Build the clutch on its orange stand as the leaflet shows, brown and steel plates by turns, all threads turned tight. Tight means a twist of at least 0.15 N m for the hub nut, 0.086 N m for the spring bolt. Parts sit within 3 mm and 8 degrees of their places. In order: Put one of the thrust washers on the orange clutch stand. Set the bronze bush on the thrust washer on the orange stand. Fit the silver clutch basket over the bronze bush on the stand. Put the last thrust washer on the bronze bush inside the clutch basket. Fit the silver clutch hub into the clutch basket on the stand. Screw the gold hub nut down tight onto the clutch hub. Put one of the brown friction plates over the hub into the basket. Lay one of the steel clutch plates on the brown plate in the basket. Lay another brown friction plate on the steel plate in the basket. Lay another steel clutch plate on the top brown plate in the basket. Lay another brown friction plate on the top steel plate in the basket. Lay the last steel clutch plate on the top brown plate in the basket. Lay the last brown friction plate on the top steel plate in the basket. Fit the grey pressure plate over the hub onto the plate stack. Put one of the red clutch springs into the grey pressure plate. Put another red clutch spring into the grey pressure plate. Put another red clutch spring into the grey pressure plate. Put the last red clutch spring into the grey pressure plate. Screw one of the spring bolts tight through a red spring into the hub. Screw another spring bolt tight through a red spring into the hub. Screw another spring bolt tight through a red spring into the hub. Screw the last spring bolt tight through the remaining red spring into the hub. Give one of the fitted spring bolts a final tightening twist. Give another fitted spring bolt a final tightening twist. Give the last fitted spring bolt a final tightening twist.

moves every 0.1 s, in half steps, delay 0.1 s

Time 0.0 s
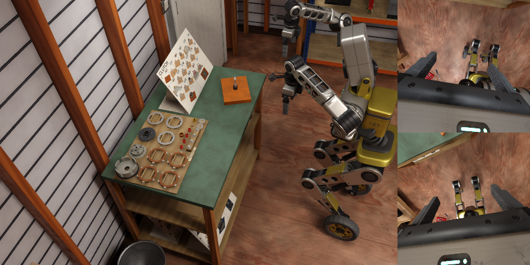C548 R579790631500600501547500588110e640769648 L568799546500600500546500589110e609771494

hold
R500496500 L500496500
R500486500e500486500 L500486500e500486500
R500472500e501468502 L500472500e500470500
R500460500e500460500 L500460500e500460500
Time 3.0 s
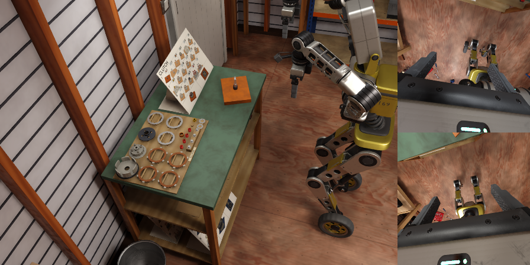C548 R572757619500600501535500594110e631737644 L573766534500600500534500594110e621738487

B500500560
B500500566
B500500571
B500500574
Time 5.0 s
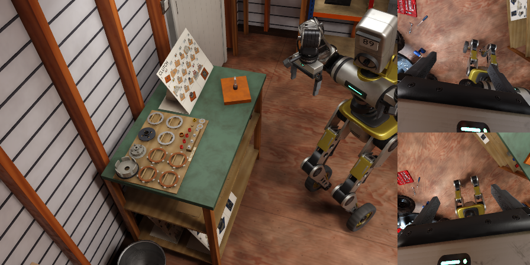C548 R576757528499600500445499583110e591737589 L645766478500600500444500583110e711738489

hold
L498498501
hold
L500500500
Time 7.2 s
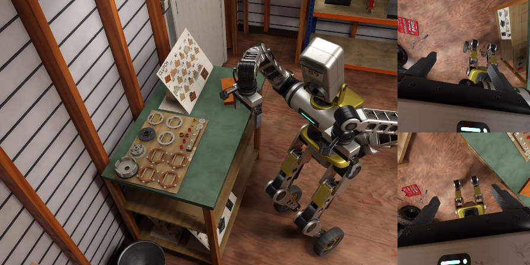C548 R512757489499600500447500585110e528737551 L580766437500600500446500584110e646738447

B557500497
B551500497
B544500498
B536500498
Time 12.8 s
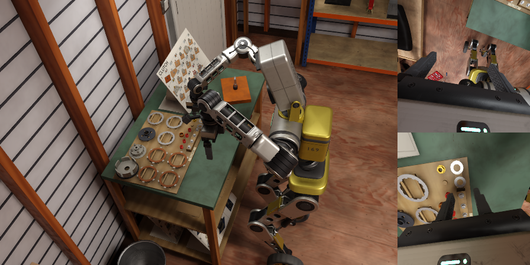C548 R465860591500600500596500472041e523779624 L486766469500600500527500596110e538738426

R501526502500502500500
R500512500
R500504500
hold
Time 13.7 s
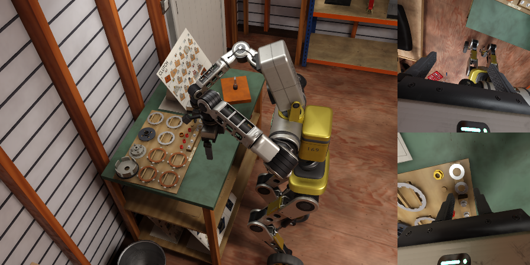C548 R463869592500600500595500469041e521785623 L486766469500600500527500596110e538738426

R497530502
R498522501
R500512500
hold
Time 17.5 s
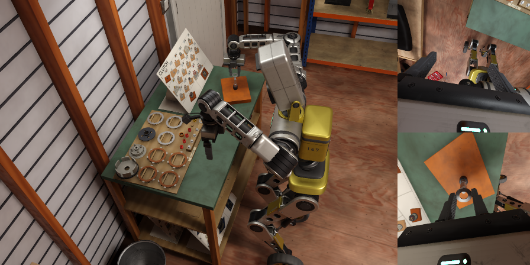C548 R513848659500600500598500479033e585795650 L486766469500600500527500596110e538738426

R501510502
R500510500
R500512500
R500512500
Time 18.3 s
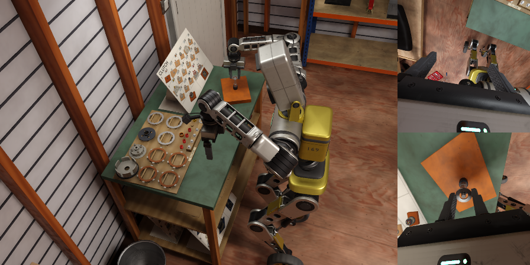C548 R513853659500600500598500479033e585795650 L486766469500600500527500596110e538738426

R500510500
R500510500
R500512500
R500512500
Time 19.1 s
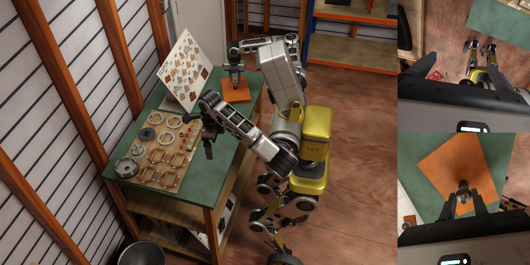C548 R513858659500600500598500479033e585796650 L486766469500600500527500596110e538738426

R500510500
R500510500
R500512500
R500512500
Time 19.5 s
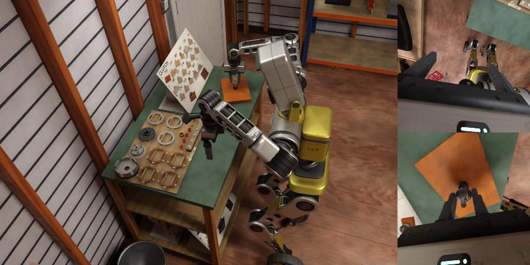C548 R513861659500600500598500479033e585796650 L486766469500600500527500596110e538738426

R500512500
R500510500
R500510500
R500510500
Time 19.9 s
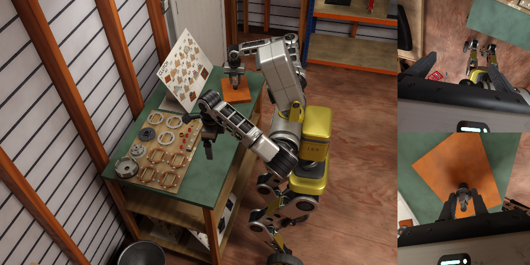C548 R513863659500600500598500479033e584796650 L486766469500600500527500596110e538738426

R500512500
R500512500
R500510500
R500510500
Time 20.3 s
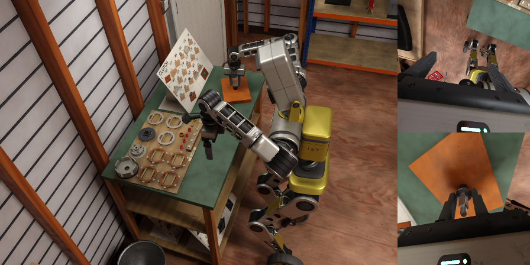C548 R513866659500600500598500479033e584796650 L486766469500600500527500596110e538738426

R501510502
R500506500
R500502500
hold
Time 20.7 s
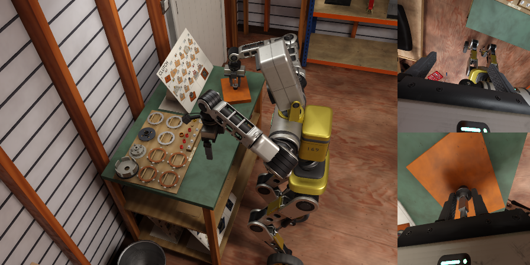C548 R513867659500600500598500479033e583797650 L486766469500600500527500596110e538738426

hold
R500500500500500500510
R500500500500500500506
hold
hold
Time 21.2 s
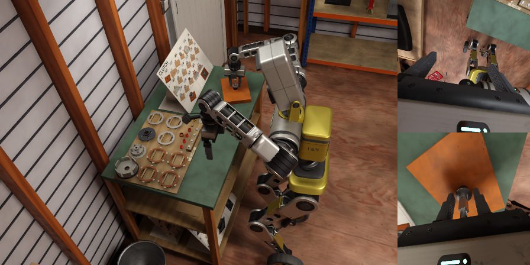C548 R513867659500600500598500479039e583797650 L486766469500600500527500596110e538738426

R500484500
R500456500
R499430498
R499410498
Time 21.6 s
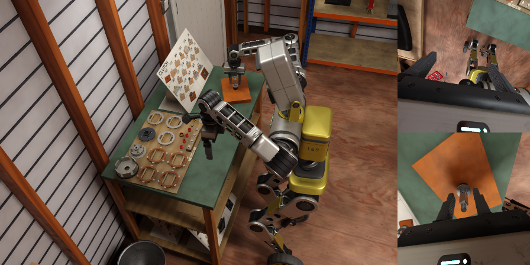C548 R513858659500600500598501479039e585796650 L486766469500600500527500596110e538738426

R488412486499496498500
R466432465499488498500
R446462446500484500500
R433492432500484500500
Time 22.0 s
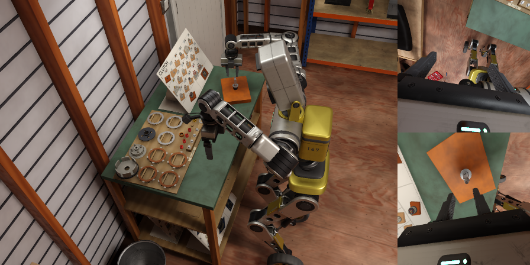C548 R507843652500600500599500486039e579792650 L486766469500600500527500596110e538738426

R427510427500484500500e425470495
R427516427500482500500e422468490
R427514427498482501500
R427516427498484501500
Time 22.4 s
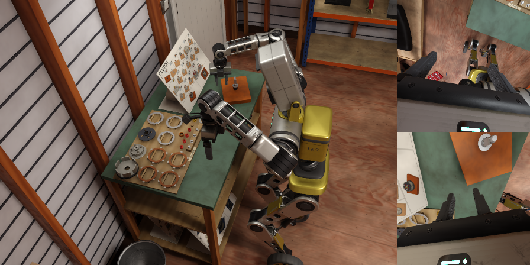C548 R491846635500600500600500500039e562786648 L486766469500600500527500596110e538738426

R427516427500484500500
R427516427500484500500
R427514427499484503500
R427514427499482503500e420496458
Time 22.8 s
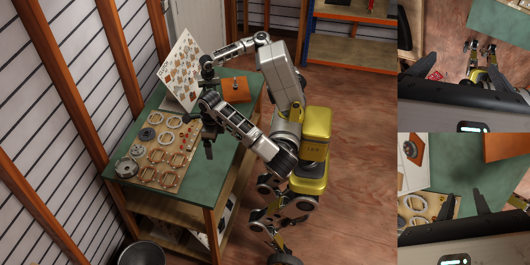C548 R475849618500600500599500512039e543785641 L486766469500600500527500596110e538738426

R427514427500482500500e417496449
R427516427500484500500
R427516427501484502500
R427516427499482503500
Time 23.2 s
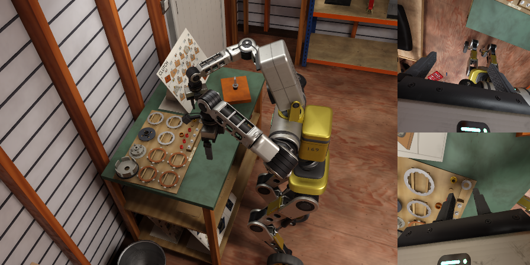C548 R459853602500600500597499525039e525786628 L486766469500600500527500596110e538738426

R427514427498482501500
R431516429500484500500
R438524437501486502500e444524419
R449536449501486502500e457524426
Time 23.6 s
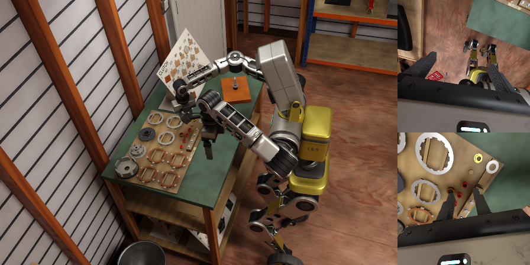C548 R444857586500600500593500537039e511791610 L486766469500600500527500596110e538738426

R464544466501488502500
R479548480499490503500
R490544490498494501500
R495532496500498500500
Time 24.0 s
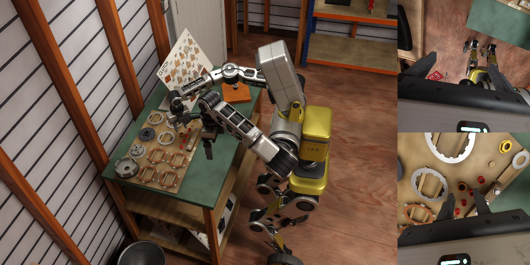C548 R439867580500600500590500544039e506798601 L486766469500600500527500596110e538738426

R497520499
hold
R500502500
hold
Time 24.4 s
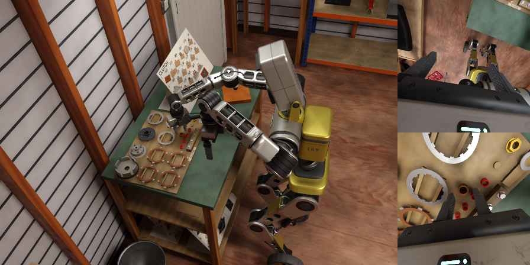C548 R438870580500600500590500544039e506800600 L486766469500600500527500596110e538738426

hold
R500516500500494500494
R498530501500490500500
R498530501500492500500
R498522501
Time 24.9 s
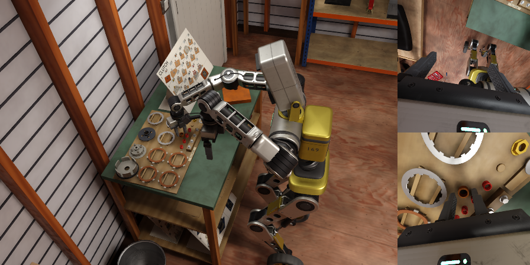C548 R438874580500600500588500548033e506803599 L486766469500600500527500596110e538738426

R500512500
hold
hold
hold
R500500500500500500467
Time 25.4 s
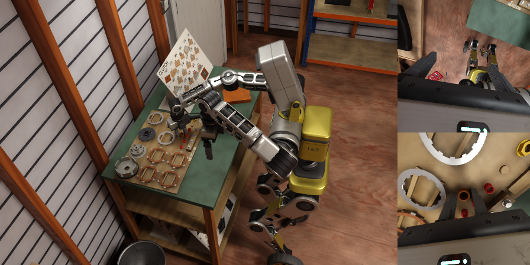C548 R438876580500600500587500548033e506804599 L486766469500600500527500596110e538738426

hold
hold
hold
R500492500
R500476500
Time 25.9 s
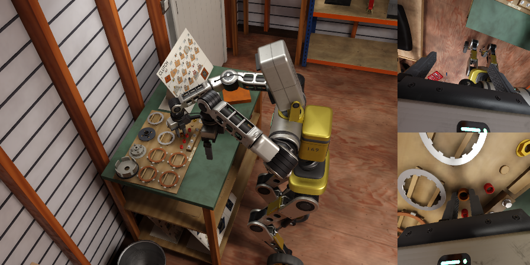C548 R438876580500600500587500548023e506804599 L486766469500600500527500596110e538738426

R506456506
R514440515
R531440533e526450557
R552448553
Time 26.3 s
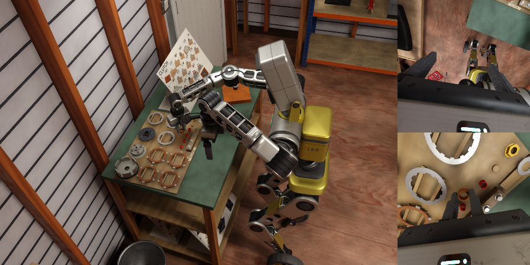C548 R440865582499600500587500549023e509795607 L486766469500600500527500596110e538738426

R567462568
R572472572
R573476573
R575478574e573478571
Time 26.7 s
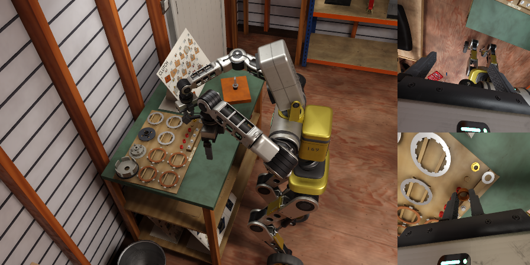C548 R455857597499600500587501548023e523789626 L486766469500600500527500596110e538738426

R575478574e576480562
R574478575e579488556
R574480575e579492549
R574480575
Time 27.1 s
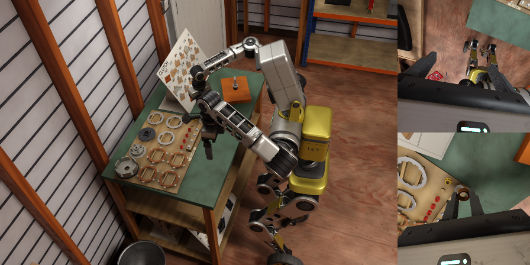C548 R471852614499600500587501548023e541786640 L486766469500600500527500596110e538738426

R573478573
R573478573499500498500
R573478573
R573478573
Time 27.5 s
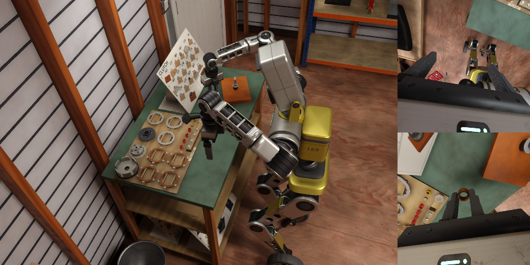C548 R487848631499600500587501548023e560787647 L486766469500600500527500596110e538738426

R573478573
R572478572
R567480568
R560484560
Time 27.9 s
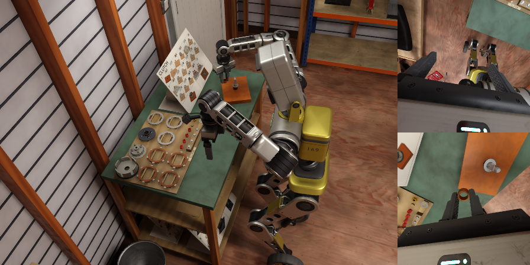C548 R503843647500600500587501549023e577792650 L486766469500600500527500596110e538738426

R550498550
R536516539
R524526525
R511526512
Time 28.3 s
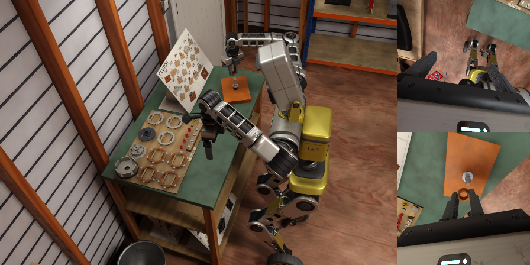C548 R513844658500600500587500548023e585795650 L486766469500600500527500596110e538738426

R504520502
hold
hold
hold
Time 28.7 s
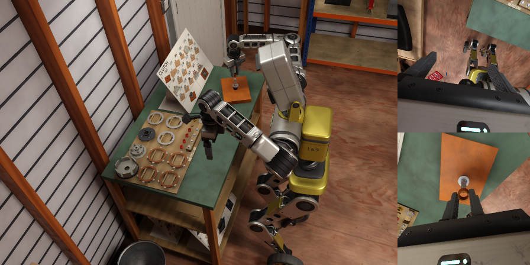C548 R514847658500600500588500548023e585796650 L486766469500600500527500596110e538738426

hold
R498500501
R499504503
R499508503
R500510500
R500512500
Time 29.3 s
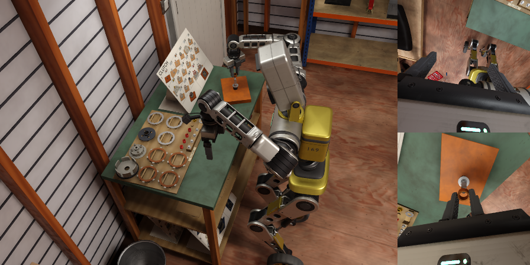C548 R513848659500600500587500548023e585796650 L486766469500600500527500596110e538738426

R500512500
R500512500
R500510500
R500510500
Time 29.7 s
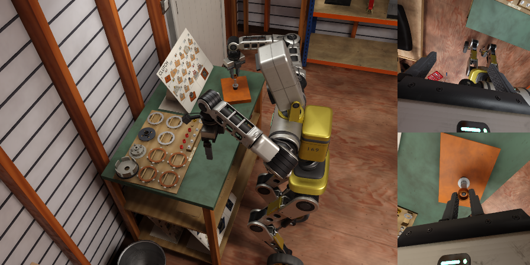C548 R513851659500600500587500548023e585796650 L486766469500600500527500596110e538738426

R500510500
R500512500
R500512500
R500510500
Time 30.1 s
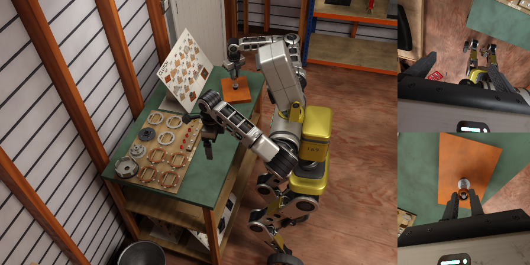C548 R513853659500600500587500548023e585796650 L486766469500600500527500596110e538738426

R500510500
R500512500
R500512500
R500510500
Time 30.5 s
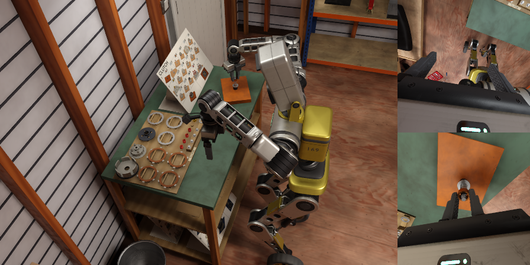C548 R513856659500600500587500548023e585797650 L486766469500600500527500596110e538738426

R500510500
R500512500
R500512500
R500510500
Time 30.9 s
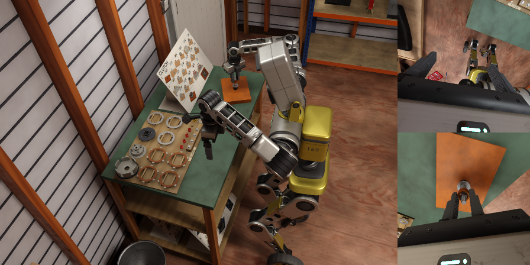C548 R513858659500600500587500548023e585797650 L486766469500600500527500596110e538738426

R500510500
R500512500
R500512500
R500510500
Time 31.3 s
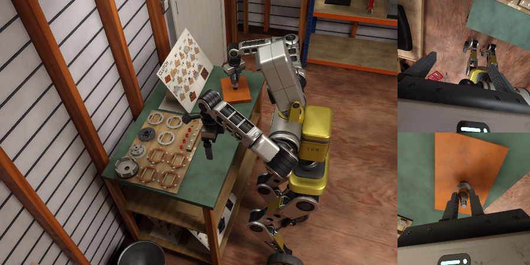C548 R513861659500600500587500549023e584797650 L486766469500600500527500596110e538738426

R500510500
R500510500
R500512500
R501512502
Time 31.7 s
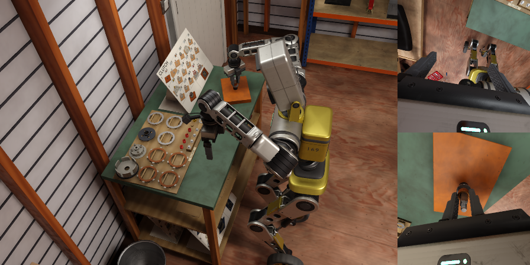C548 R513863659500600500587500549023e584798650 L486766469500600500527500596110e538738426

R501508502
R500504500
hold
hold
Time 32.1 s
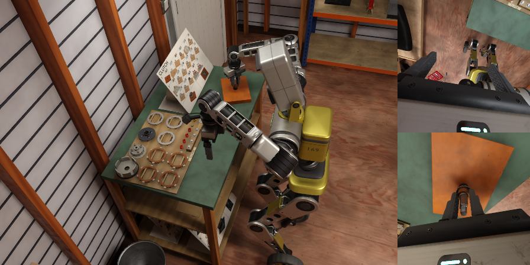C548 R513865659500600500587500548023e584798650 L486766469500600500527500596110e538738426

hold
R500500500500500500540
R500500500500500500540
R500500500500500500540
R500500500500500500540
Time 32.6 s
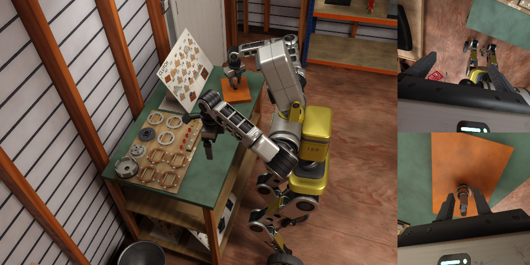C548 R513865659500600500587500548063e584798650 L486766469500600500527500596110e538738426

R500500500500500500540
R500500500500500500540
R500500500500500500540
R500500500500500500511
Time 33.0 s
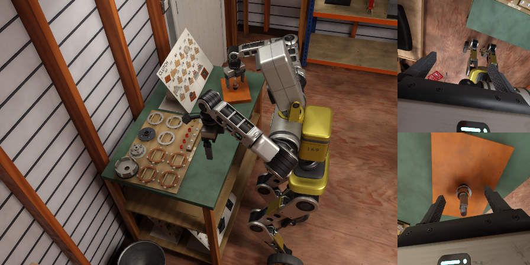C548 R513865659500600500587500548103e584798650 L486766469500600500527500596110e538738426

hold
hold
R500486500
R500460500
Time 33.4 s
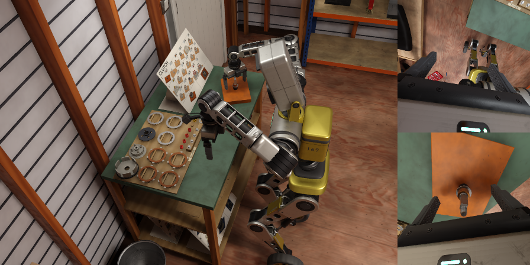C548 R513864659500600500587500549110e584798650 L486766469500600500527500596110e538738426

R500434500500502500500
R500416500500506500500e502486496
R514416504500522500500
R545432511500552500500
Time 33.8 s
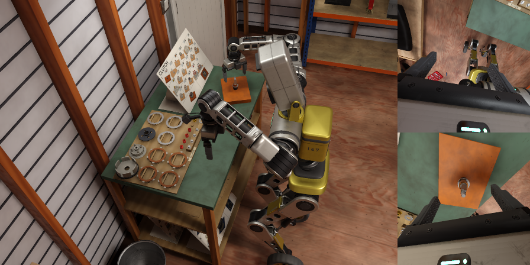C548 R515847659500600500591500541110e586796650 L486766469500600500527500596110e538738426

R576456519499576498500
R590480524499584498500e568538481
R596496525499584498500e571550475
R598502526500582500500
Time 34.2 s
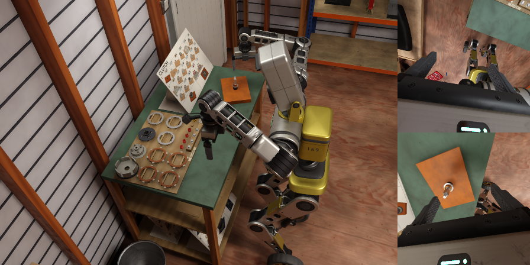C548 R533841664500600500598500481110e601804646 L486766469500600500527500596110e538738426

R597502524502582499500e569530467
R597504524501584497500e569508464
R597502524499584498500e566492462
R598500526499582498500e565480457
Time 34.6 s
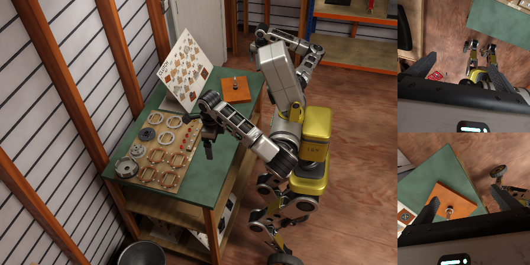C548 R555842670499600500568500426110e617807638 L486766469500600500527500596110e538738426

R597500527499582498500e563462457
R593500525501582497500e555456459
R587500523502576499500e547464461
R579500521500566500500e534470464
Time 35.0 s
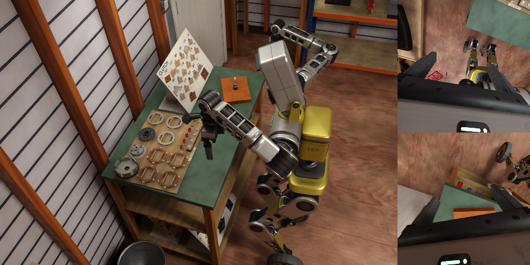C548 R576842676500600500512500401110e629799629 L486766469500600500527500596110e538738426

R568502518500556500500
R555504515502546499500
R543508510501534497500
R529514506
